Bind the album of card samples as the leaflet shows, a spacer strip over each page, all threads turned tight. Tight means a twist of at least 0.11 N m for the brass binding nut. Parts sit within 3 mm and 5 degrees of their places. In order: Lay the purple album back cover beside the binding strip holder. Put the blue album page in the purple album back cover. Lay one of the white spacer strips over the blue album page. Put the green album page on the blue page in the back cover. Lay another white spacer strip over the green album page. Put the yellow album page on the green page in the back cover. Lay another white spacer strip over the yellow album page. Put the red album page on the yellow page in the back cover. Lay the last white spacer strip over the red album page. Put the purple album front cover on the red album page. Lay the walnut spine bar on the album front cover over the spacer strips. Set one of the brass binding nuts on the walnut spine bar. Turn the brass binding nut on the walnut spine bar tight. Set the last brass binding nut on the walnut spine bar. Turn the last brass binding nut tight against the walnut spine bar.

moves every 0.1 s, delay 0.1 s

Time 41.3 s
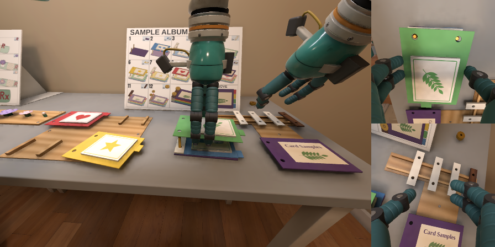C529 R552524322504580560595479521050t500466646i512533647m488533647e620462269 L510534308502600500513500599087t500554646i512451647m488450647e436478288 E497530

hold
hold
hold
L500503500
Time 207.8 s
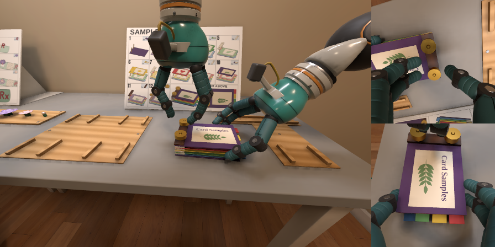C529 R523540309433573508503492600087t500447646i512551646m488550647e623478266 L499528310500600500404500529033t500525646i512475646m488476646e427463288 E497530

L501501511501464500500
L501504510501468500500
L501511507500478500500
L501515504500488500500
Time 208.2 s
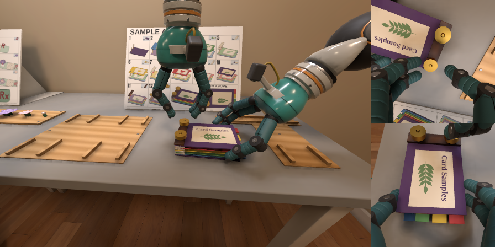C529 R523540309433573508503492600087t500447646i512551646m488550647e623478266 L499530315500600500402500478033t500525646i512475646m488476646e429464288 E497530

L500513501
L500509500
L500505500500500500500
hold
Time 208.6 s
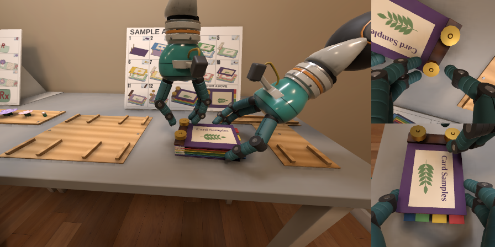C529 R522540309433573508503492600087t500447646i512551646m488550647e623478266 L499535316500600500404500472033t500525646i512475646m488476646e430467288 E497530

hold
L500500499t500498500i500501500m500501500
L500500499500501499500t500495500i500504500m500504500
L500500499500502499500t500495500
L500500500500502500500t500495500i500504500m500504500
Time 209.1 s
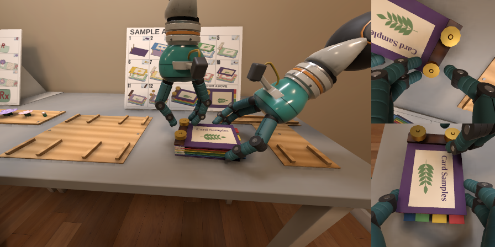C529 R523540309433573508503492600087t500447646i512551646m488550647e623478266 L499535315501600500404501473028t500523646i512477646m488477646e429467288 E497530

Lt500495500i500504500m500504500
L501500500500503500500t500495500i500504500m500504500
L500500500500512500500t500495500i500504500m500504500
L500500500500520500500t500499500i500504500m500499500
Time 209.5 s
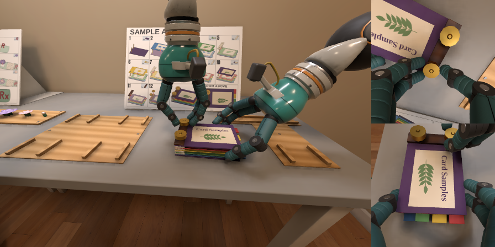C529 R522540309433573508503492600087t500447646i512551646m488550647e623478266 L499535315500600500402500478019t500517646i512482646m488481646e430467288 E497530

L500500500500521500500i500504500
L500500501500518500500i500505500e501497500
L500500501500516500500i500505500
L500500501500515500500i500505500
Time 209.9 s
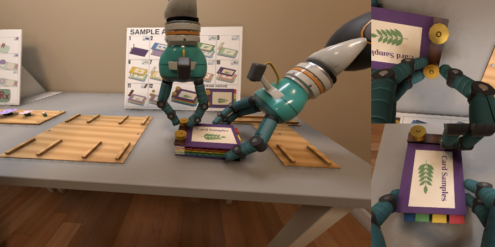C529 R523540309433573508503492600087t500447646i512551646m488550647e623478266 L499535315500600500400500507018t500518646i512486647m488480646e430467288 E497530

L500500500500514500500t500492497i500503498m500504499
L501500500500514500500t500487495i500506497m500508498
L501500501500515500500t500483493i500509496m500511497
L501500500500515500500t500485494
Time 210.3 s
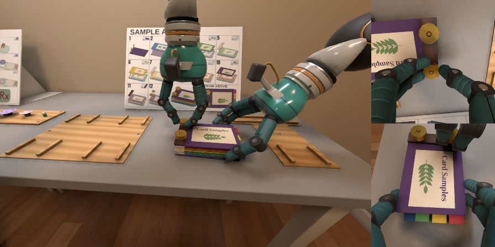C529 R523540309433573508504492600087t500447646i512551646m488550647e623478266 L499535316500600500404500529015t500516645i512488646m488481646e430467288 E497530

L501500500500515500500t500484493i500510496m500511496
L501499500500514500500t500482492i500511495m500513495
L501499499500511500500t500480491i500513495m500514495
L500500499500507500500
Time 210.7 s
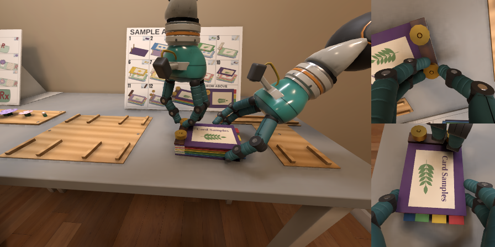C529 R523540309433573508504492600087t500447646i512551646m488550647e623478266 L499535316500600500412500547014t500515645i512488646m488482646e430468288 E497530

L501500500500505500500i500506497m500515494
L501500500500505500500i500499500m500517493
L501499500500505500500
L501499500500505499500
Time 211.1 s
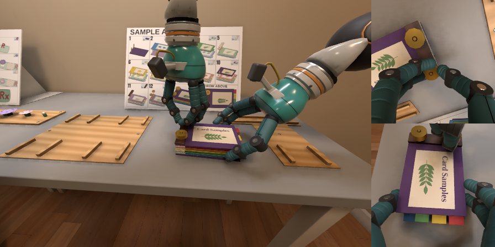C529 R523540309433573508504492600087t500447646i512552646m488550647e623478265 L499535316500600500417500556009t500514645i512496643m488481646e430468288 E497530

L502500500500509499500
L502500500500513500500
L502499500500514500500e502496500
L502499500500514500500
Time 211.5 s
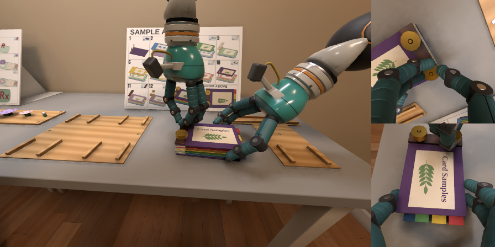C529 R523540309433574508504492600087t500447646i512552646m488550647e623478265 L499535316500600500425500566009t500514645i512494643m488481646e430468288 E497530

L502499499500511500500
L502500499500507500500
L502500499500506500500
L502500499500506499500
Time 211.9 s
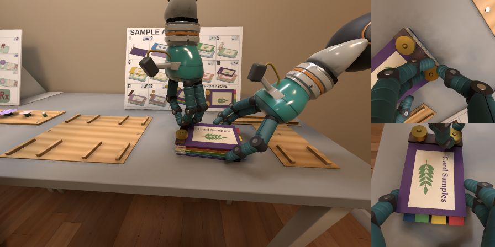C529 R523540309433574509504492600087t500447646i512552646m488550647e623478265 L499535316500600500437500578009t500513645i512494643m488481646e430467288 E497530

L502500499500505499500
L502500499500505500500t500482491i500500501m500518493
L502499499500505500500
L502499499500505500500
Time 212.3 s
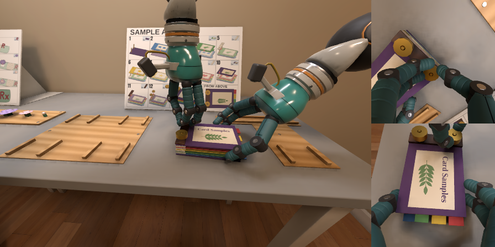C529 R523540309433574508504492600087t500447646i512552646m488550647e623478265 L499535316500600500443500582009t500513645i512494643m488481646e430467288 E497530

L502499498500505500500
L502500498500506500500
L502500499500506499500
R500500500500500500500 L500500500500499500500
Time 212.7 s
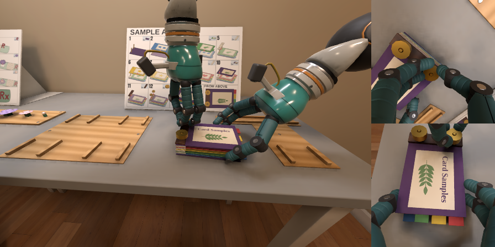C529 R523540309433574508504492600087t500447646i512552646m488550647e623478265 L499535316500600501450499587009t500513645i512494644m488481646e430468288 E497530

hold
hold
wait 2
R500499500t500504500 Lt500485493m500516494
Rt500502500i500498500m500498500 L501498500t500494497m500507498
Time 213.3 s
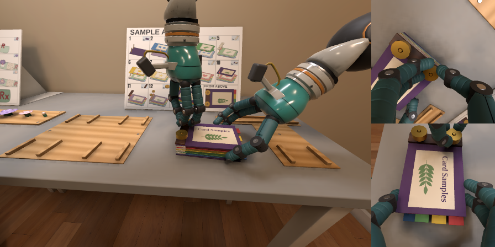C529 R523540309433574509504492600087t500447646i512552646m488550647e623478265 L499535316500600500448499585009t500513645i512494644m488481646e430468288 E497530

Rt500499500i500501500m500501500 Lt500501500i500499500m500499500
R499498500t500498500i500502500m500502500 Lt500502500i500498500m500498500
R499493500t500497500i500504500m500503500 Lt500503500i500496500m500497500
R500487500t500496500i500505500m500504500 L499498499t500503500i500495500m500497500
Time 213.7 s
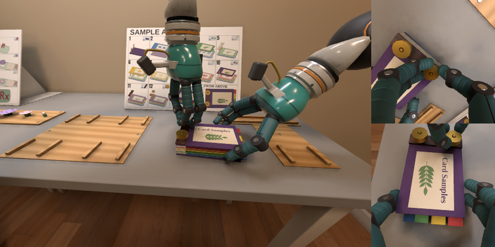C529 R523539309433573509504492600090t500445646i512553646m488551647e623477265 L499535316500600501448499586013t500515645i512493644m488479646e430467288 E497530

R501479500t500496500i500505500m500507500 L499493499t500512500i500484501m500490500
R501471500 L500488500t500519500i500476502m500482500
R500468500501501499500t500499500 L499480501501500500500t500520500i500476502m500483500
R501469500502502497500 L497474501502500499500i500483501m500490500
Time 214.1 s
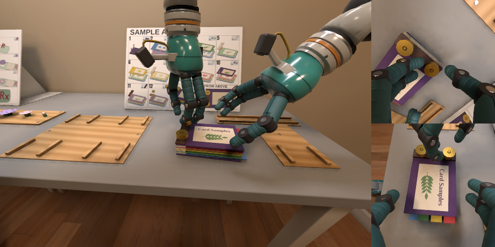C529 R523529309433574509504492600100t500441646i512558647m488557647e624473265 L499531316500600501448499586042t500529645i512475646m488467647e430466288 E497530

R506474502504505493500 L490477502506500499500m500498500
R513480503507508489500 L483484503511500498500
R519488505509510486500 L477489505515500497500i500498500
R524494507511511485500 L474492506516500496500m500501500
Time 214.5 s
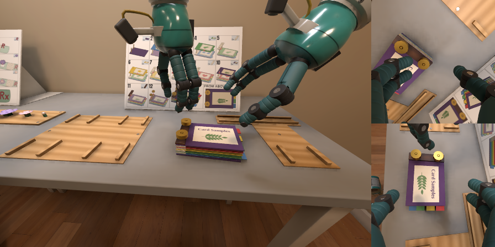C529 R527519310444580521512483598100t500441646i512558647m488558647e625464263 L494522317502599513448490585060t500539645i512463646m488461647e423460287 E497530

R527497507511511485500 L474495505516500496500e464493486
R527497507511511485500 L474494505516500497500
R527497508511512484500 L474494506517500497500
R527497508510512484500 L473495506516500497500
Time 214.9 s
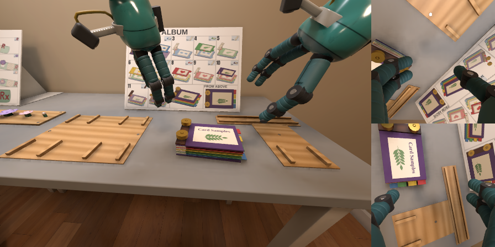C529 R541517314472585545523460589100t500441646i512558647m488558647e626458261 L481519321509591540447470579060t500539645i512462646m488462647e404457279 E497530

R526497508510511486500e498495503 L473494505515500497500
R525497507509509488500 L475494505513500497500
R520498506506506492500 L482496504509500498500
R514498504503503495500 L488496503505500499500
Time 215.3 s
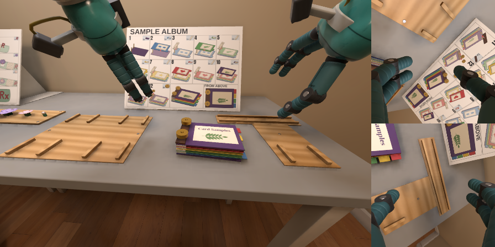C529 R551515317493582557526446580100t500441646i512558647m488558647e626456262 L472516323512582555446459573060t500539645i512462646m488462647e394458273 E497530

R508500502
L498500501
hold
hold
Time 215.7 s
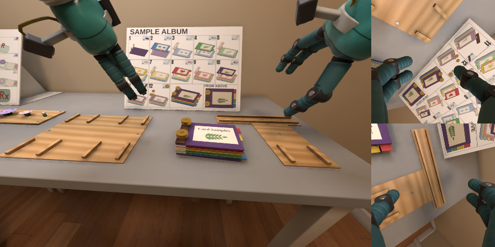C529 R554515318496581559526444579100t500441646i512558647m488558647e626456261 L469515323513581558446457572060t500539645i512462646m488462647e390458270 E497530

hold
hold
hold
hold
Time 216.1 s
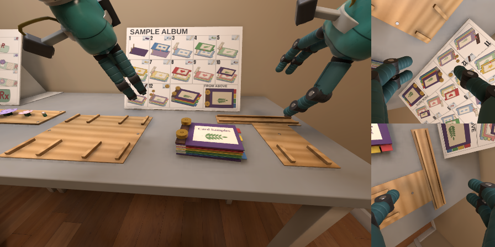C529 R554515318496581559526444579100t500441646i512558647m488558647e626456261 L469515323513581558446457572060t500539645i512462646m488462647e390458270 E497530

hold
hold
hold
hold
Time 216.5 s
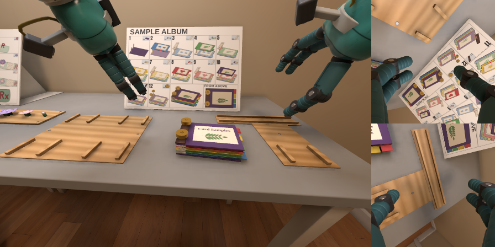C529 R554515318496581559526444579100t500441646i512558647m488558647e626456261 L469515323513581558446457572060t500539645i512462646m488462647e390458270 E497530

done
